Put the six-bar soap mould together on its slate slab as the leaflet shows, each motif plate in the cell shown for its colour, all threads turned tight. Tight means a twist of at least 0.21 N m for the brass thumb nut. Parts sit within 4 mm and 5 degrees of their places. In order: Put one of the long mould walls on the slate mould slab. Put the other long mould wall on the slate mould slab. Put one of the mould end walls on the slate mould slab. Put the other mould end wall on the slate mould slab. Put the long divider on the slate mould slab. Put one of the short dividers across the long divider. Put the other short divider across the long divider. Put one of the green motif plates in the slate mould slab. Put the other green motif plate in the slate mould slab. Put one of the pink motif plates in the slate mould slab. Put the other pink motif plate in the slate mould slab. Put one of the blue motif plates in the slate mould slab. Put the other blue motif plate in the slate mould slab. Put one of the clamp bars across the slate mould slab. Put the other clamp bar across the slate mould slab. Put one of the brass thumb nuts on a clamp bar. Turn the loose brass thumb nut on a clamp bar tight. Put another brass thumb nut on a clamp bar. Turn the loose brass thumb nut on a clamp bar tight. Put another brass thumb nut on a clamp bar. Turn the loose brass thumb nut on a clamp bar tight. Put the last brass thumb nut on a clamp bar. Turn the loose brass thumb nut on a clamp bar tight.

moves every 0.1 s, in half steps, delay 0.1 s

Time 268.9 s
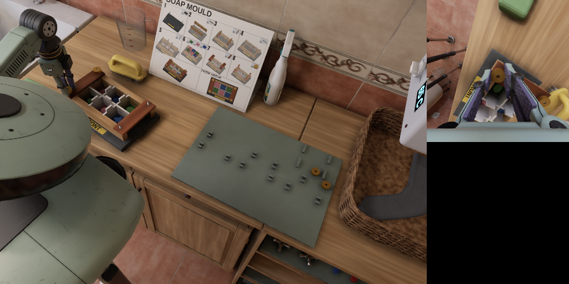C555 R390703438500600500514500599025e362665355

R500500500500612500500
R500500500500610500500e502496500
R500500500500608500500e502494500
R500500500500610500500e500500502
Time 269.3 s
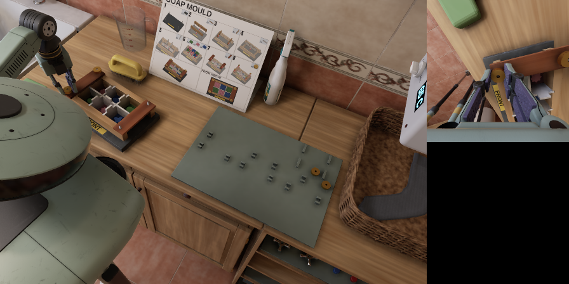C555 R390703438500600501582500557025e362665355

R500500500500612500500e502494500
R500500500500610500500
R500500500500608500500e500504504
R500500500500610500500e500500500
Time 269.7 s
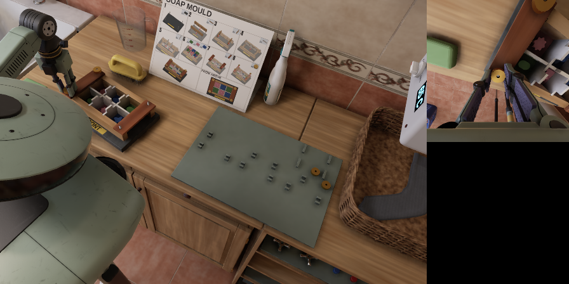C555 R390704438500600500598500478025e362665355

R500500500500612500500e500500502
R500500500500608500500e502494500
R500500500500608500500
R500500500500612500500e500502502
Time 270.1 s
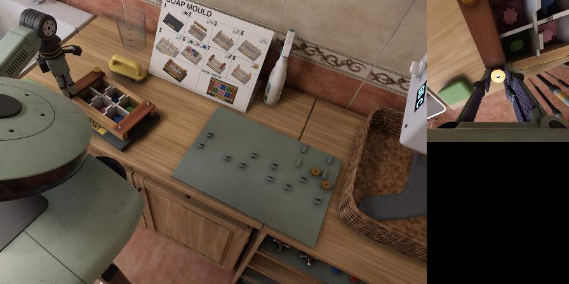C555 R391704438501600500550500413025e362665355

R500500500500610500500e500496498
R500500500500608500500e500500500
R500500500500612500500e502494498
R500500500500610500500
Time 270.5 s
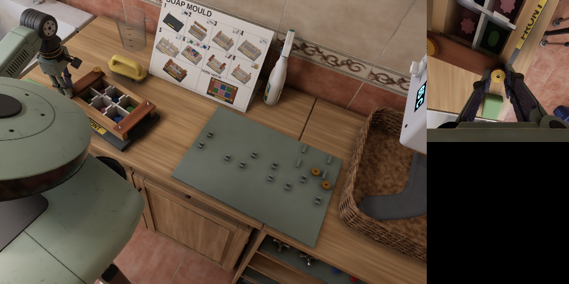C555 R391704438500600499469500405025e362665355

R500500500502610500500e500496496
R500500500502610500500
R500500500500608500500e496514504
R500500500500610500500e498506500
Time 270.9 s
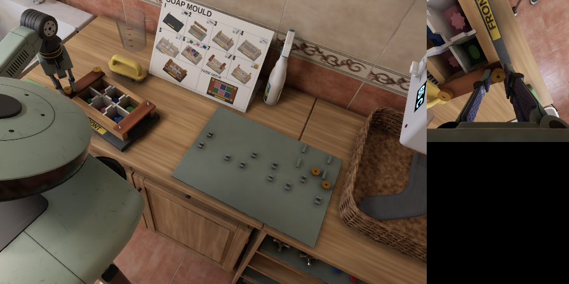C555 R391704438500600500410500457025e362665355

R500500500500604500512e500498496
R500500500500564500500
R500500500500512500500
R500500500500456500500
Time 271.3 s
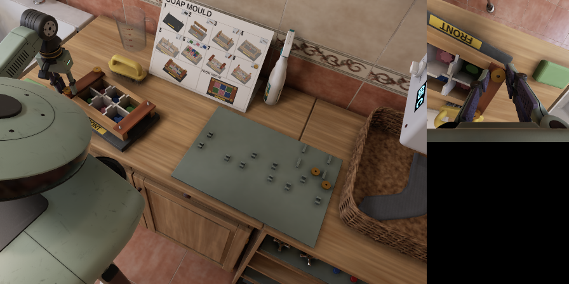C555 R391704438500600500401500514036e362666356

R500500500500412500500e508468488
R500500500500392500500
R500498500500392500500e506478492
R500498502502392500500e502496498
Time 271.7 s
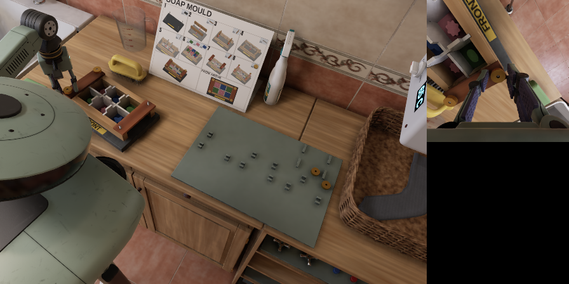C555 R391704438500600499412499452037e363661354

R500500502502390500500e500502500
R500500500500390500500e498506502
R500500500500390500500e500500502
R500502502500392500500e500500500
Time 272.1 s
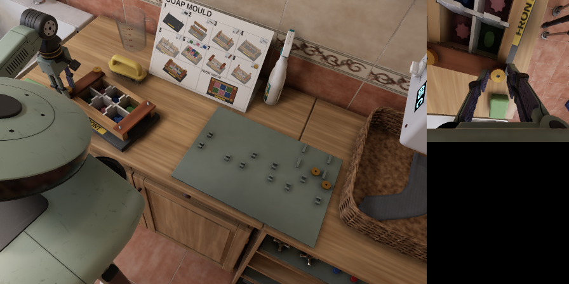C555 R391703438500600500475500403037e363661354

R498500500500390500500e502496498
R498500500500392500500e500498498
R498500500500390500500e500500498
R500500500500390500500e500500500
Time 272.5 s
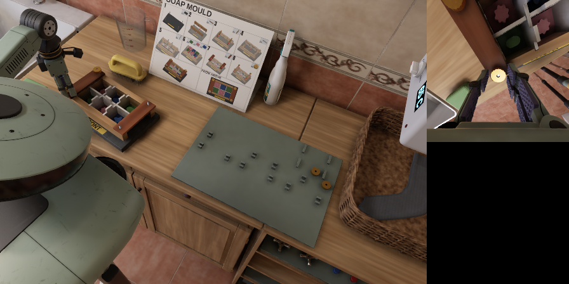C555 R390704438500600500554500416037e364660354

R500500500500390500500e498502498
R500500500500392500500e500498498
R500500498500392500500e498504500
R500500498500388500500
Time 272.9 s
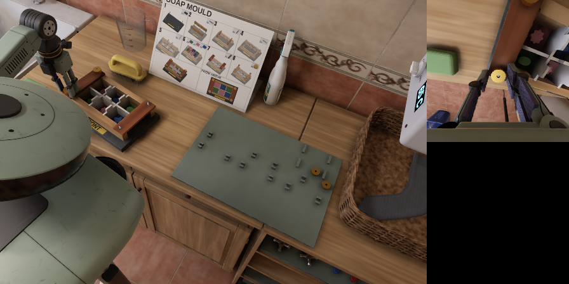C555 R390704438500600500598500482037e363660354

R500500500500390500500e500500498
R500500500500392500500e498506500
R500500500500390500500e498504500
R500500498500392500500e500500500
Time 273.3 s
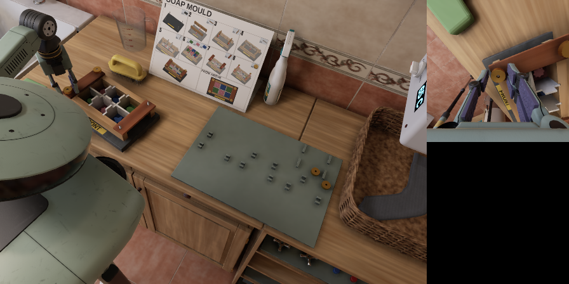C555 R390704438500600500580500560037e363660353

R500500498500390500500e500500500
R500500500500392500500e500502500
R500500500500392500500e500500500
R502500500500390500500e498506502
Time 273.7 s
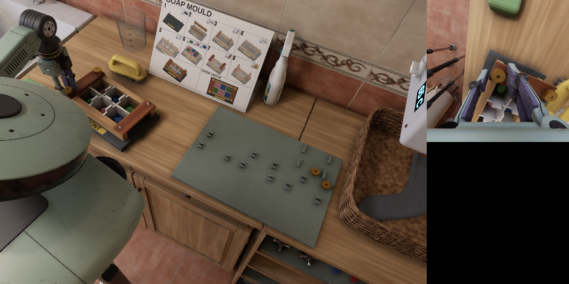C555 R390704437500600500510500599037e363660353

R502500500500390500463e500502502
R502500500500390500500e502494500
R500500500500400500500e502496500
R500500500500434500500
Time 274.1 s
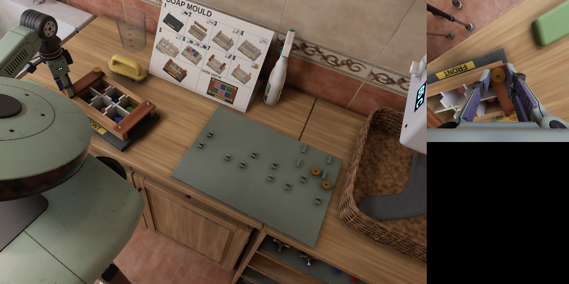C555 R391704438500600500435499576026e363660353

hold
hold
hold
R500500498500546500500
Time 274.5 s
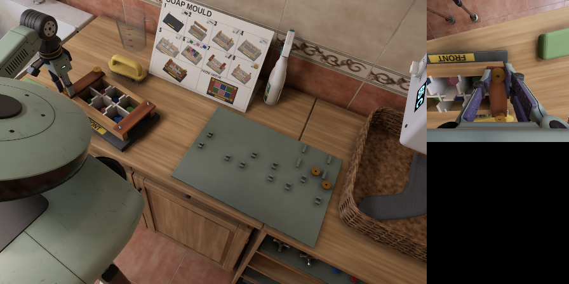C555 R391704438500600500421499562025e364660353

R500500498500592500500
R500500500500610500500
R500500500500612500500e496512506
R498500500500608500500
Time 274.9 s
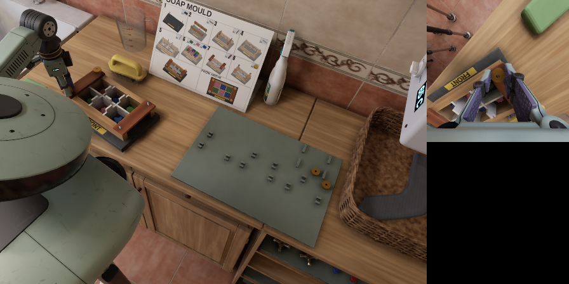C555 R390704438500600501475499597025e362664354

R498500498500608500500e498510504
R498500500500608500500e502496500
R498500500500610500500
R498500500500610500500e502494500
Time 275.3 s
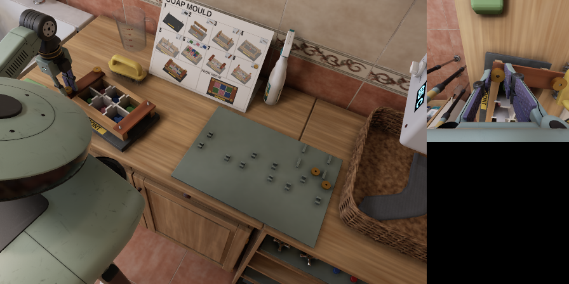C555 R390704438500600500553499585025e362665355

R498500500500610500500
R498500500500608502500e502494502
R498500500500612502500e502492498
R498500500500610500500
